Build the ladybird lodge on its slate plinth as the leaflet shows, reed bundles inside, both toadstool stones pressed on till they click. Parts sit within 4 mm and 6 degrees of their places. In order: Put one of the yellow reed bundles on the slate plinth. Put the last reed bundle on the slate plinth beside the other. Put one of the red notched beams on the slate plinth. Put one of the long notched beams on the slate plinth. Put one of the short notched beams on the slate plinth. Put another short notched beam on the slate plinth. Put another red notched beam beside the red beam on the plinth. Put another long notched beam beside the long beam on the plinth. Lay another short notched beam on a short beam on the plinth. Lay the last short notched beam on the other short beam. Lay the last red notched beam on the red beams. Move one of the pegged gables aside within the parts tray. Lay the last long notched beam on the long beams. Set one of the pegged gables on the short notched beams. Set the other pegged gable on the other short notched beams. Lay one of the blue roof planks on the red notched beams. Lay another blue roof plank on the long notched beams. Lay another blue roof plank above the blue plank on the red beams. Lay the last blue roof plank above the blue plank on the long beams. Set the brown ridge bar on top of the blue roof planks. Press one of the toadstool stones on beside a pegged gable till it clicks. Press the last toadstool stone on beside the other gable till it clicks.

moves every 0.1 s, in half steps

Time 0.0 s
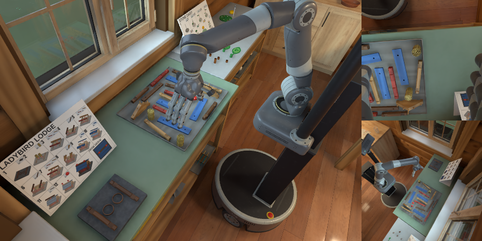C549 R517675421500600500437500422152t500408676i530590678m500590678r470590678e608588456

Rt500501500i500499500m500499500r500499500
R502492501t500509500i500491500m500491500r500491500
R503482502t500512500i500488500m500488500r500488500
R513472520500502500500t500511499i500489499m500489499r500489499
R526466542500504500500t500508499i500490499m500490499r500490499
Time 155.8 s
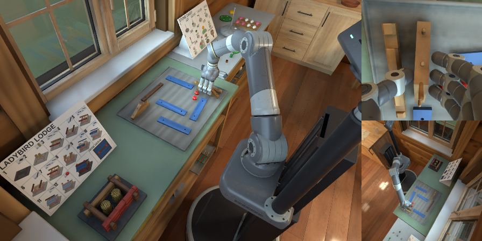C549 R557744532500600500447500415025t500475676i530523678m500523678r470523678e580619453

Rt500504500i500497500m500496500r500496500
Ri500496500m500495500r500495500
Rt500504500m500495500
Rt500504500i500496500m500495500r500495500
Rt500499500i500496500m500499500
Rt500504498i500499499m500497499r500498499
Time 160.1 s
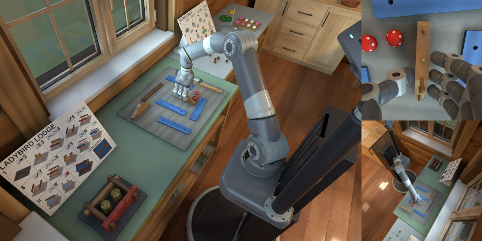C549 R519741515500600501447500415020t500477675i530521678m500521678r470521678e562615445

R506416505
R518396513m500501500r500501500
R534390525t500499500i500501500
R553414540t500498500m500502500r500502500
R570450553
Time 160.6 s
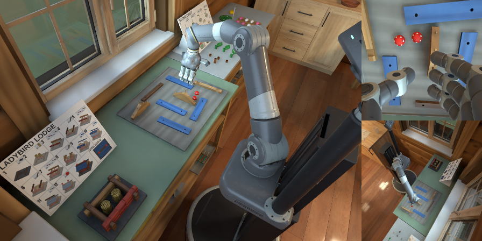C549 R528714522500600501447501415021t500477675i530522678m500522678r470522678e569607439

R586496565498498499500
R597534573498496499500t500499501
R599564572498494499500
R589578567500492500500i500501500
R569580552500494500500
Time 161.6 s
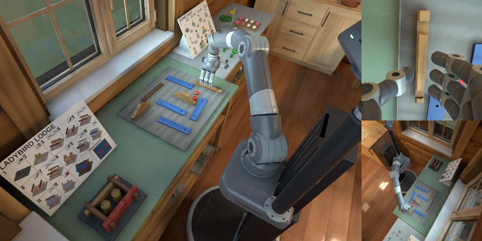C549 R558738545500600499452499412023t500476676i530523678m500522678r470522678e581627458

hold
hold
R498510499
R500522500
R500538500502498501500
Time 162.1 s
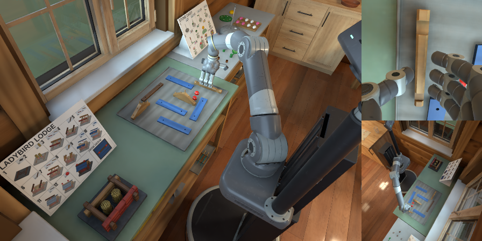C549 R558741545500600500453500412023t500476676i530523678m500522678r470522678e580627459

R500546500
R500540500
R499526502
R500512500
hold
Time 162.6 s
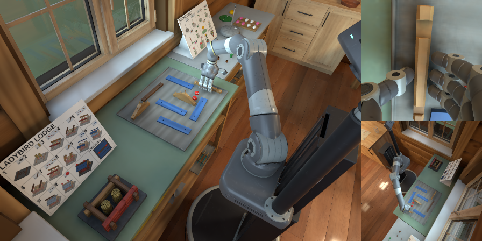C549 R558749545500600500453500412023t500476676i530523678m500522678r470522678e581631461

Rt500499500
Rt500505500i500497500m500496500r500496500
Ri500496500m500495500
Rt500505500m500495500r500495500
Rt500501500i500496500m500495500r500495500
Rt500502499i500499500m500499499r500499500
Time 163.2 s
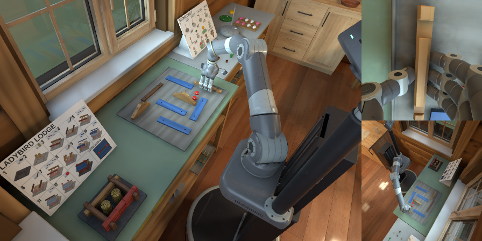C549 R558749545500600500453500412017t500478677i530519678m500518679r470518678e581631461

Rt500510496i500496499m500495498r500496498
Rt500519492i500493497m500491496r500493497
Rt500522490i500491496m500489496r500490496
Rt500520491
Ri500490497
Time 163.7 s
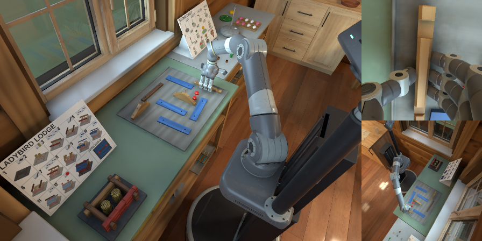C549 R558749545500600500453500412014t500481675i530519678m500518678r470518678e581631461

Rt500520492m500488496r500489496
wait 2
R500488500
R498472499501502498500
R491450486501500498500
R477434468498498499500t500519492i500490496r500490496
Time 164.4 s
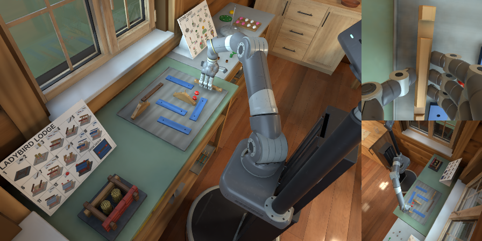C549 R557743543500600501453501412014t500481675i530519678m500518678r470518678e580627459

R457430440500504500500
R439438411500514500500
R427448395500520500500
R423458389497524500500
R423468387497528500500
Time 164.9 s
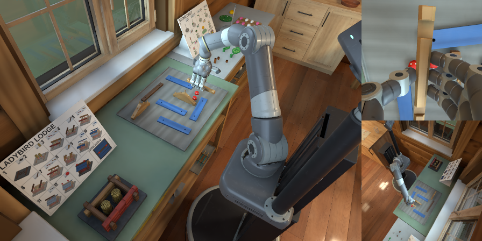C549 R541727520500600502442501419014t500481675i530519678m500518678r470518678e574607441

R421474385499530502500
R420478384499532502500
R421482385497532500500
R421486385497532500500
R420488384499534502500
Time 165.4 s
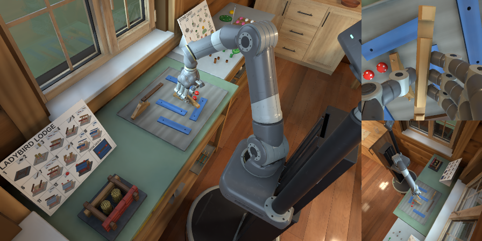C549 R520722488499600502420501440014t500481675i530519678m500518678r470518678e567595422

R421488383499536502500
R421490385499534502500
R420492387499534502500
R421494385499534502500
R421496383499534502500
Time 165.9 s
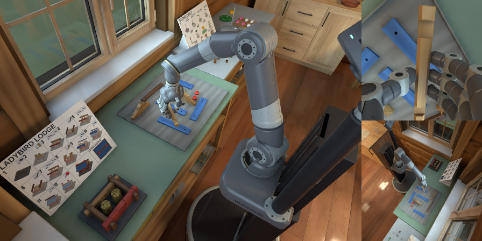C549 R500719459499600502406500467014t500481675i530519678m500518678r470518678e560590406

R420498384498534503500
R421498385498534503500
R421498385499534502500t500518493
R420500384499534502500
R420502384498532503500
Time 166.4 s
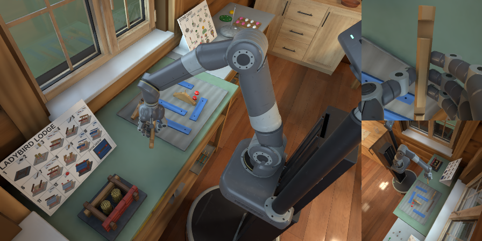C549 R478719427498600503400498499014t500481675i530519678m500518678r470518678e552591396

R421504385499532504500
R421504385500532503500
R421506385499530502500
R420508384498530503500
R421508385499528504500
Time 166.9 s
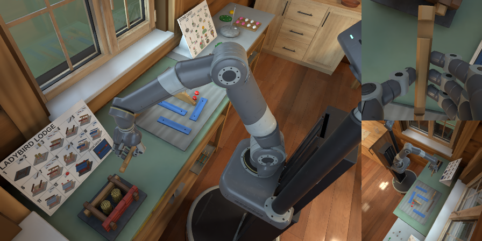C549 R454721392497600503405496532014t500481675i530519678m500518678r470518678e538596385

R421510385499526504500
R421514385498524503500
R425518391499520502500
R437520407500516503500
R450522427500512503500
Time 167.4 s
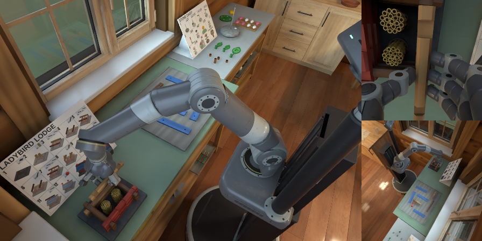C549 R434725362497600504414495551014t500481675i530519678m500518678r470518678e522609371

R467520455
R482518477
R493510492
hold
R502498501499500502500
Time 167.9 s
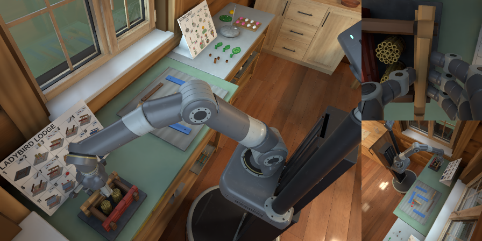C549 R429729355496600504415495553014t500481675i530519678m500518678r470518678e518614368

hold
R502500501
R503506500497498500500
R506512499
R504514501498498499500
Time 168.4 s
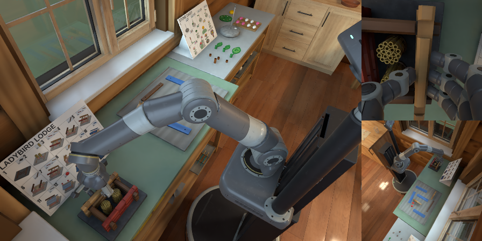C549 R429730355496600502415495553014t500481675i530519678m500518678r470518678e518614368

R503514500
R500514500
R500510500
R500506500
hold
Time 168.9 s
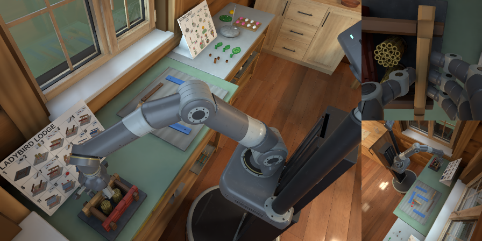C549 R429733355496600502415496552014t500481675i530519678m500518678r470518678e517615369

hold
Rt500509497i500495498m500494498r500495498
Rt500499500i500499500m500499500r500499500
Rt500498500i500501500m500501500r500501500
Rt500497500i500503500m500503500r500503500
Rt500498500i500504500m500504500r500504500
Ri500503500m500503500r500503500
Rt500498500i500501500r500501500
Rr500501500
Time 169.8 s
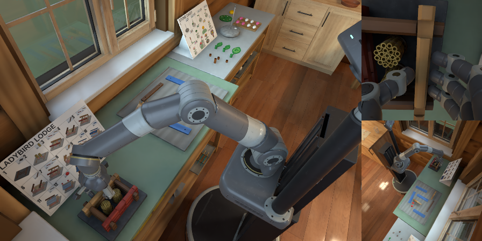C549 R429733355496600502415496552023t500476676i530523678m500523678r470522678e517615369

hold
Rt500499500
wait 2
R502488501
R502474501t500499500i500501500m500501500r500501500
R500458503
R501448508
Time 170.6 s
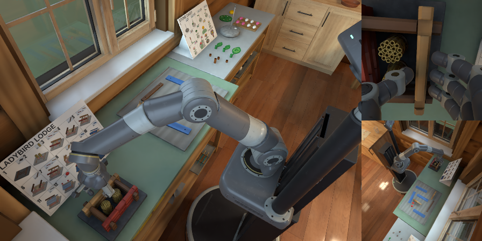C549 R430728355496600502415496552025t500475676i530523678m500523678r470523678e518613369

R506448535
R513456565
R518466596
R522474617
R525484629
